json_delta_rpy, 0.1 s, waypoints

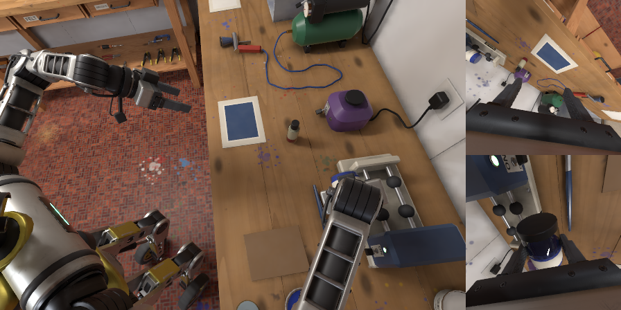R 554 -461 145, 43 -7 -90, -66 66 -36, 63. L 491 18 222, 56 -43 -71, 36 90 -26, 82. Camera 292 -383 717, 28 33 -90, 62 -78 -9

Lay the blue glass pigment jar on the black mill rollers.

{"right": {"position": {"x": 10.2, "y": -10.0, "z": 0.4}, "rotation": {"roll": 0.0, "pitch": 0.0, "yaw": 0.5}, "grip": 0.48}, "left": {"position": {"x": -0.1, "y": 0.1, "z": 0.0}}}
